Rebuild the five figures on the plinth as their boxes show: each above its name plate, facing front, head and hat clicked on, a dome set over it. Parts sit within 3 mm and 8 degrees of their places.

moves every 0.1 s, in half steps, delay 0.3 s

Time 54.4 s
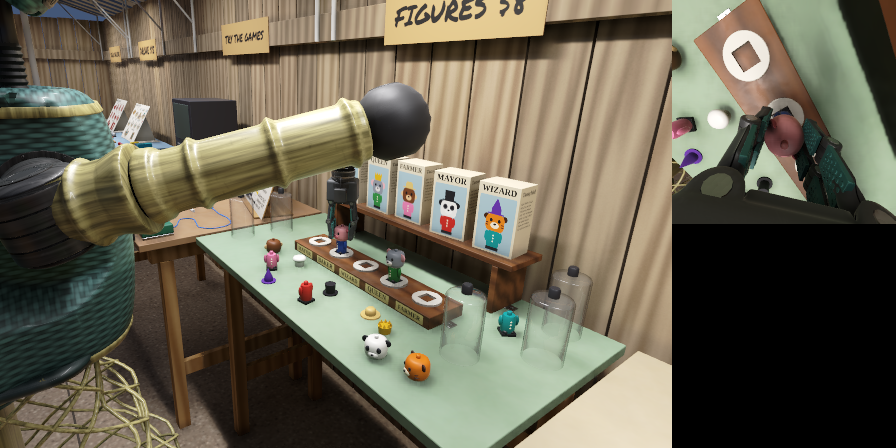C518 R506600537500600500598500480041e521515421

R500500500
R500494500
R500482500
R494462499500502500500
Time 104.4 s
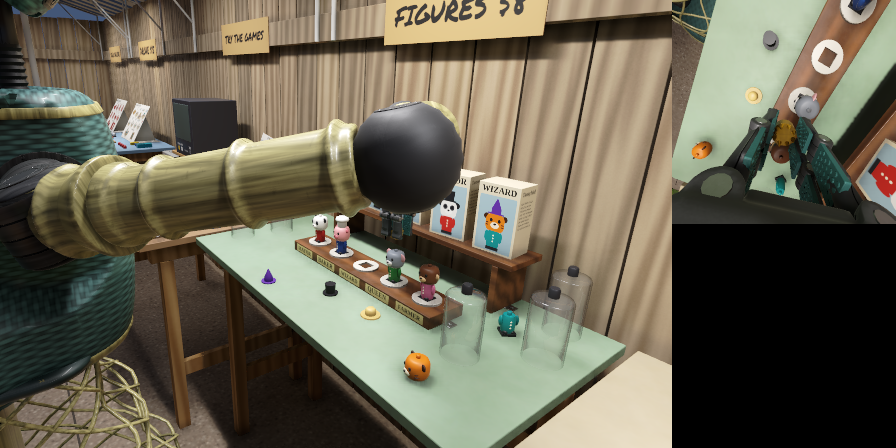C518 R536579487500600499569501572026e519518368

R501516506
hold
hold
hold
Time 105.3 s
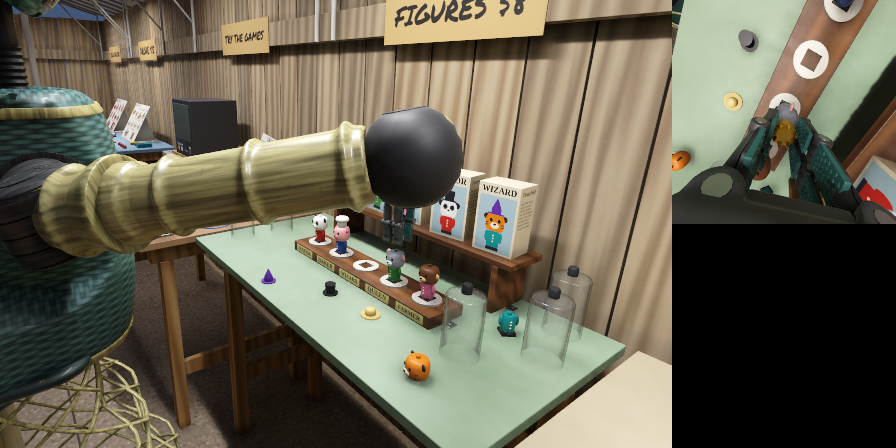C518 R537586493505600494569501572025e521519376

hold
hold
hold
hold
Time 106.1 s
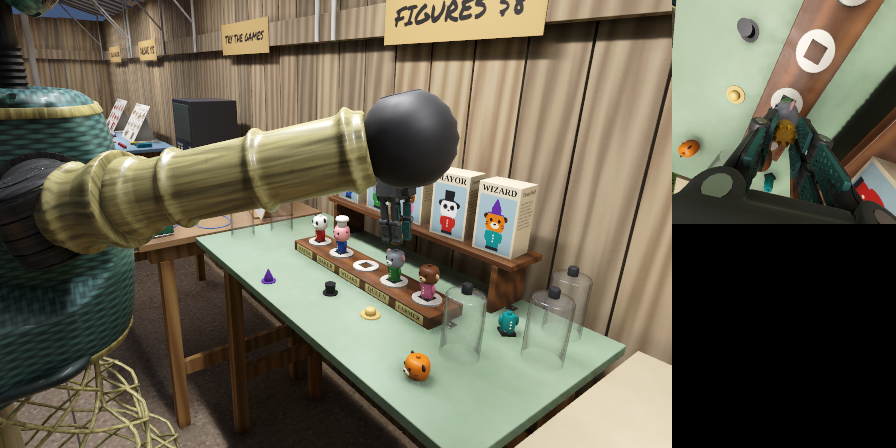C518 R537586494509599489569502572025e521516381

R498520500
R500516500
R500514500
R498516500
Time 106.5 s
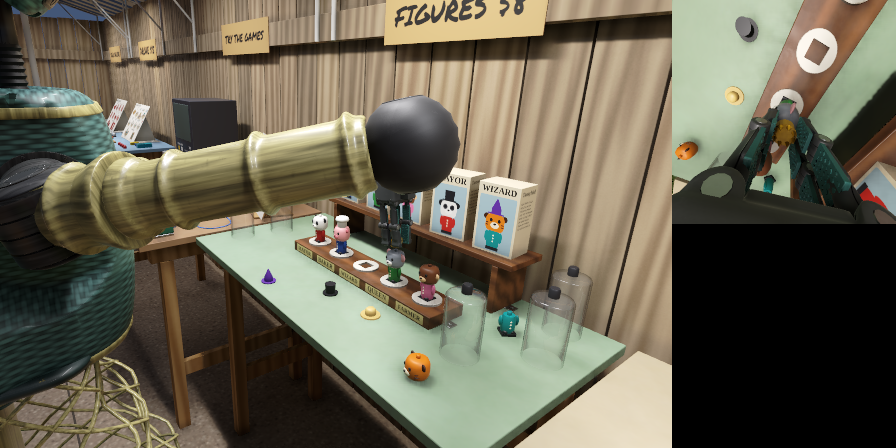C518 R537590494509599489569502572025e522518381

R498514500
hold
R500500500
R500492500
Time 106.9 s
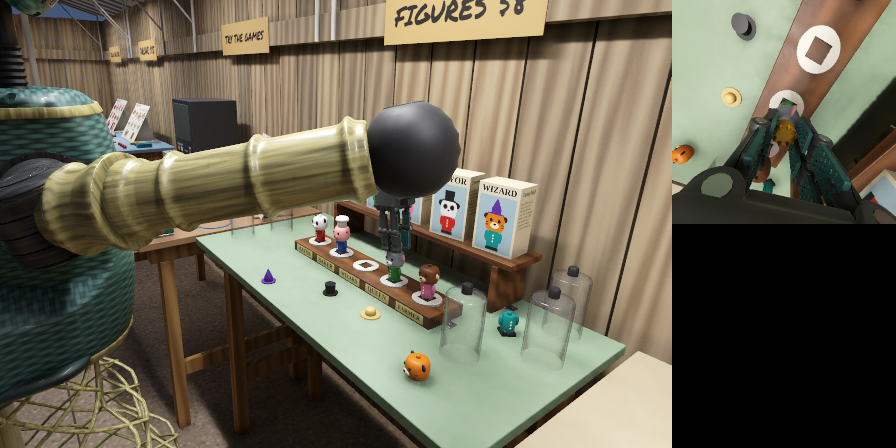C518 R537591494509599489569502572025e522519381

R500490500
hold
hold
hold
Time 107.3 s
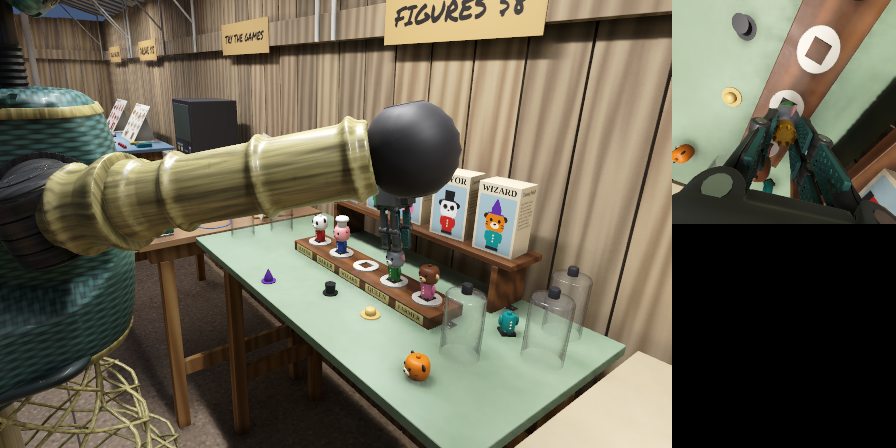C518 R537590494509599489569502572025e522519381

hold
R498502500
R498506500
R498506500
hold
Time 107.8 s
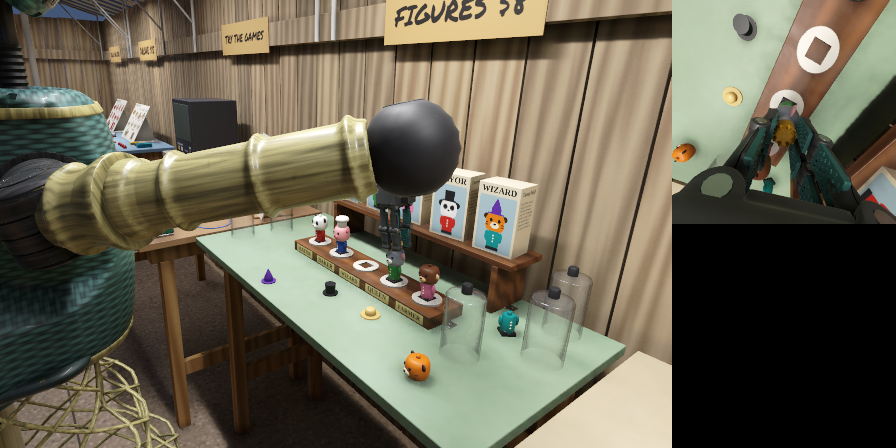C518 R537590494509599489569502572025e522519381

hold
hold
hold
R500500500500500500523
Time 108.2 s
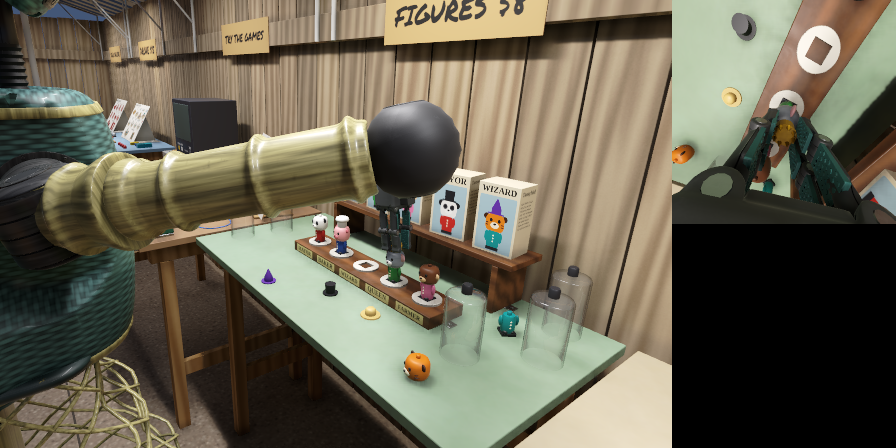C518 R537591494509599489569502572025e522519381

hold
hold
hold
R498492500
R498480500
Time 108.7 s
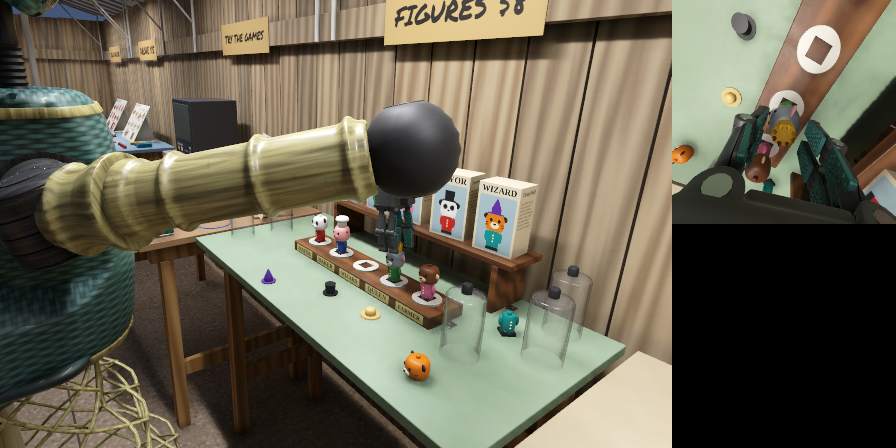C518 R537591494509599489569502572049e522519381

R495460493
R486440478502500502500
R473442458505500505500
R462468435507500507500
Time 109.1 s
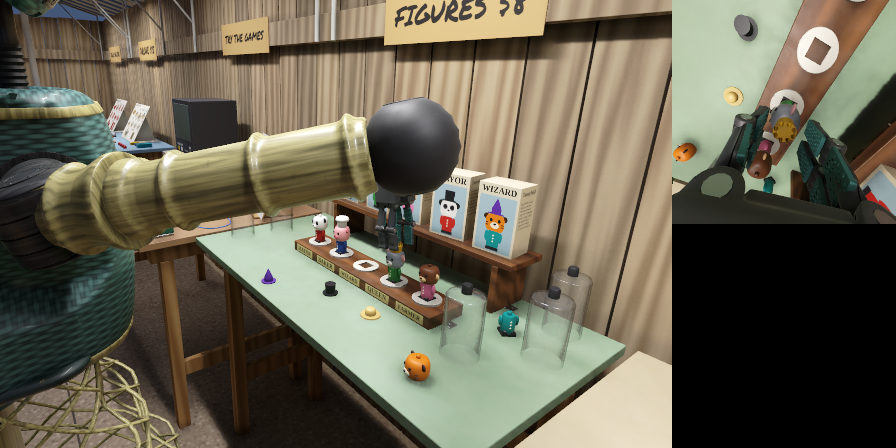C518 R536585492509599489569502572049e521517380

R456504422507500507500e479524404
R453534420507500509500e479542402
R459562431507500507500
R470584448505500505500
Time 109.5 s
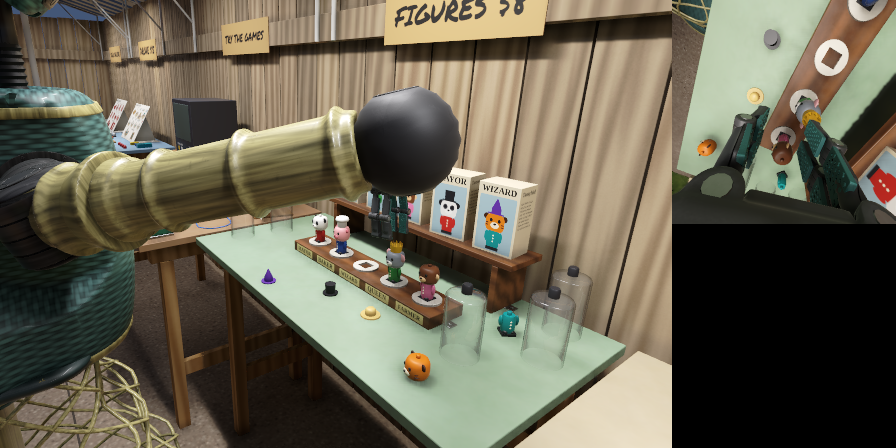C518 R529580480505600494569500572049e517517363

R479590467503500506500
R487592482
R492576489
R497548494
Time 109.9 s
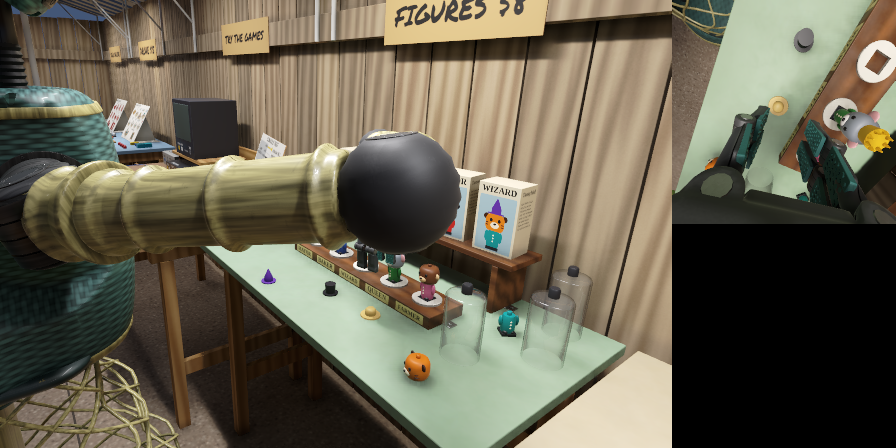C518 R522599467501600499569500573049e514526349

R498524498
R498510500
hold
hold
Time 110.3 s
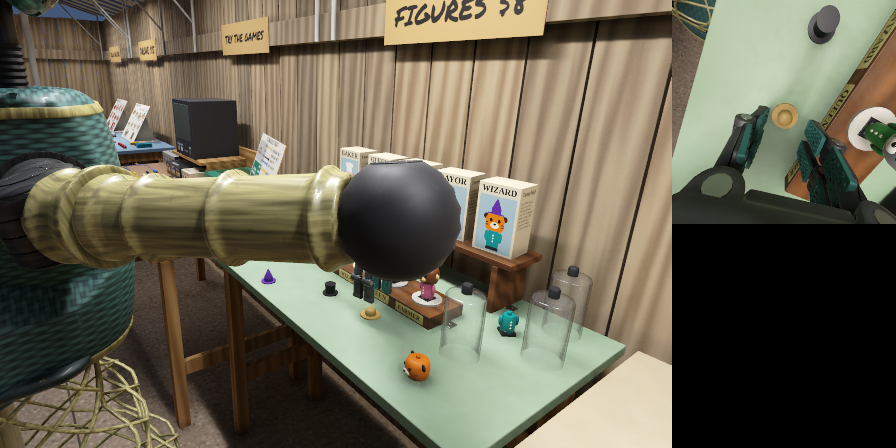C518 R521608466500600499569501573049e514530348

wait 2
R498510502e502512500
R499524504
R501536504
R498540502
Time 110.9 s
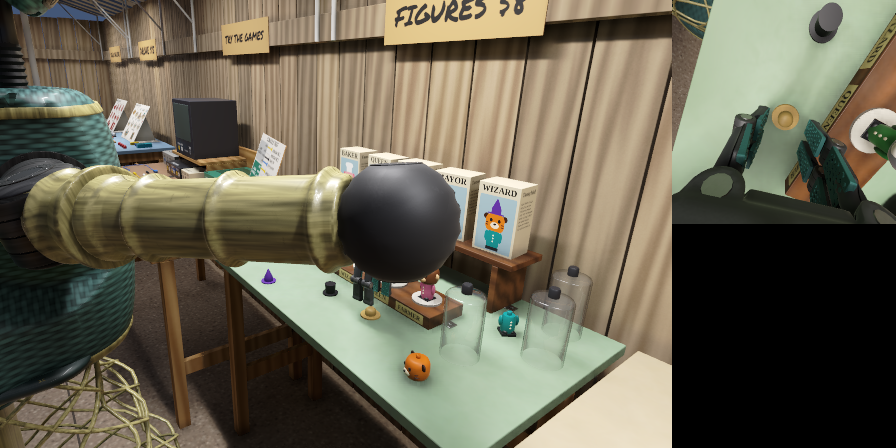C518 R521609466501600499569500573049e515532349

R498534502
R500522500
R500512500
hold
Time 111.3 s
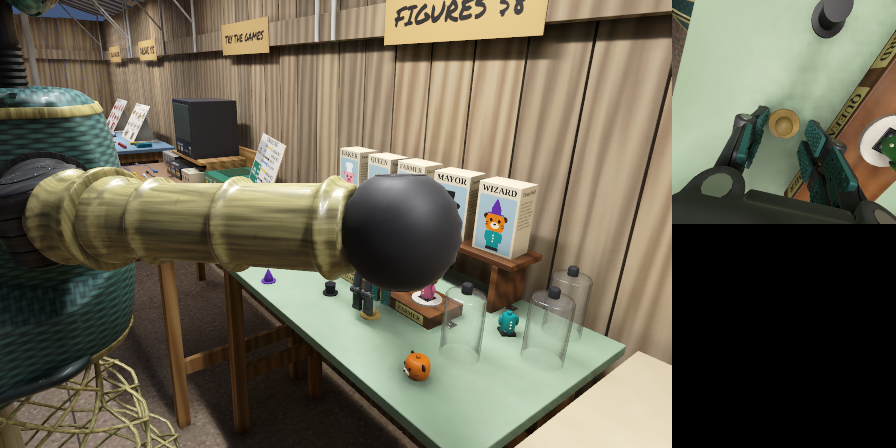C518 R521617467500600499569501573049e516534350

hold
R498498500500500500463
hold
hold
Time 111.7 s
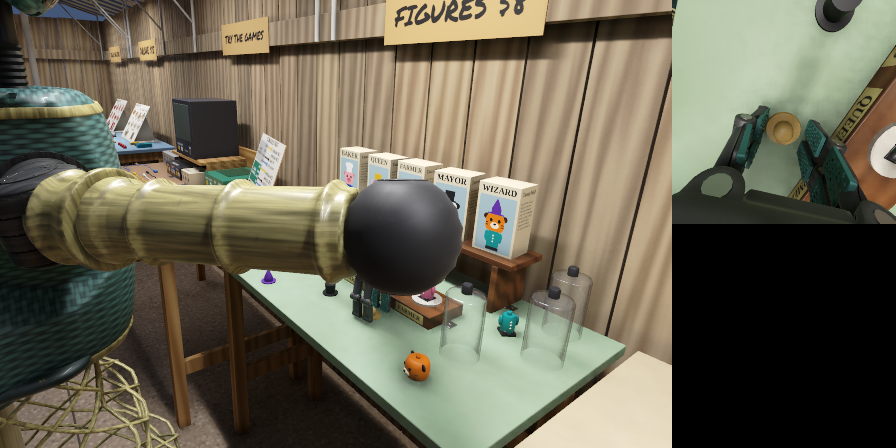C518 R521619467500600499569501573049e516535350

hold
hold
hold
hold
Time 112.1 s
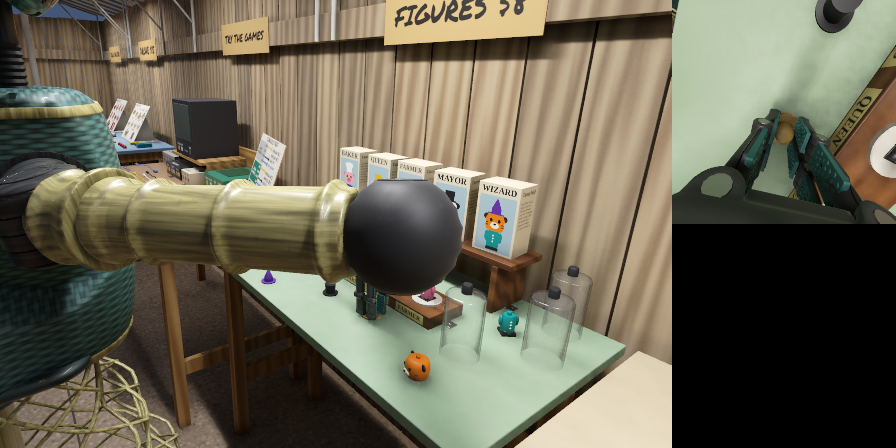C518 R521619467500600499569501573021e516535350

R500488500
R500474500
R500450502
R505430503
R510414502500500500500e493474493
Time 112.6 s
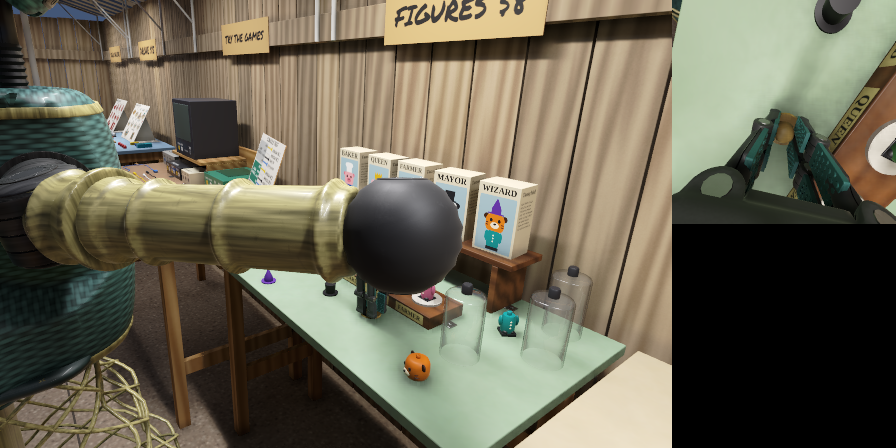C518 R521615467500600499569501573021e515534350

R519406503e493474495
R525406504e496472501
R533408507
R548418509
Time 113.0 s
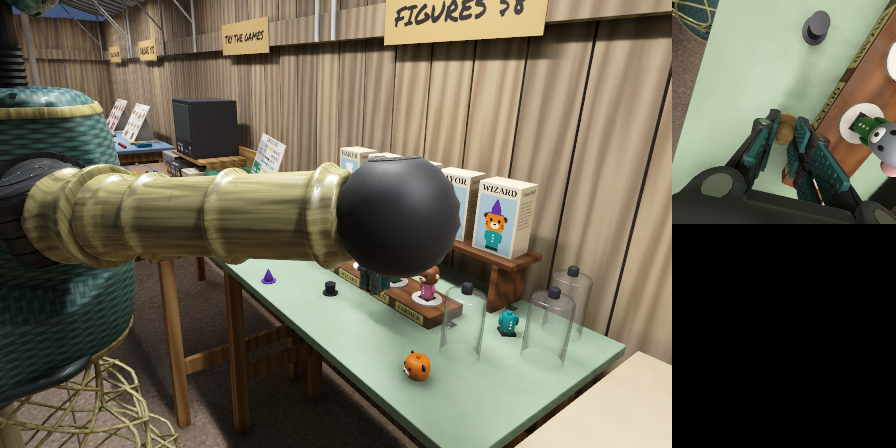C518 R524599467501600500569500572021e514528348

R562434509
R576460508
R585484511
R575516511
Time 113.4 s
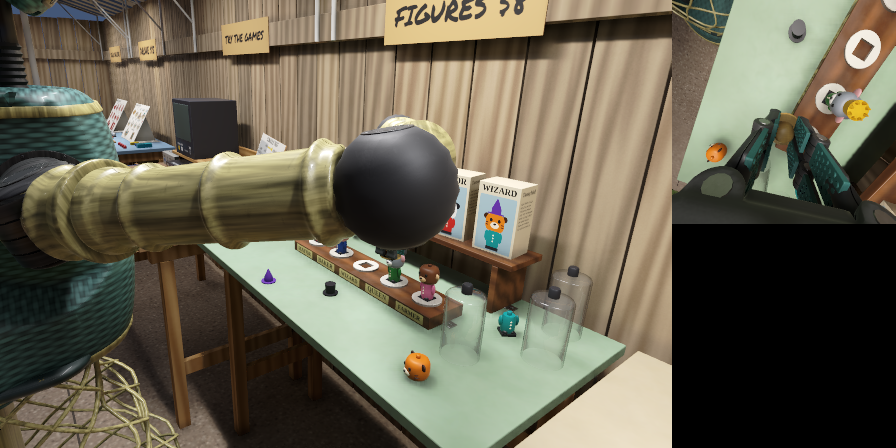C518 R537579469500600499569501573021e514521351

R560538507
R539540504
R519528503
R504514501
